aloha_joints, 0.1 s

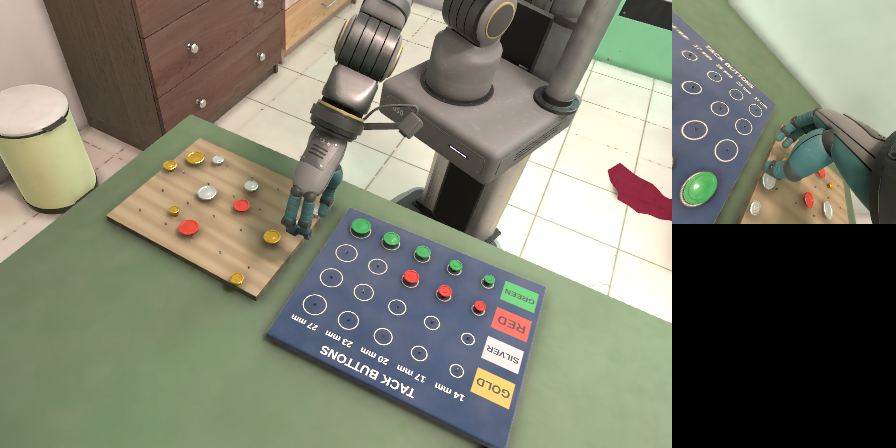R joints 8 26 30 95 -31 26 24, 574 155 67, 3 1 -100, 97 24 3, 30, tips 13 18 104, 20 60 105, 5 61 106. Torso joints 450. Base. Camera 863 470 553, -48 -45 -75, -74 66 7
[0.144, 0.450, 0.520, 1.658, -0.541, 0.445, 0.423, 0.37, 0.013, 0.018, 0.104, 0.020, 0.060, 0.105, 0.005, 0.061, 0.106, 0.450, 0.000, 0.000, 0.000]

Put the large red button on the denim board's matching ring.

[0.300, 0.479, 0.557, 1.631, -0.467, 0.442, 0.272, 0.37, 0.013, 0.018, 0.105, 0.020, 0.060, 0.106, 0.005, 0.061, 0.105, 0.450, 0.000, 0.000, 0.000]
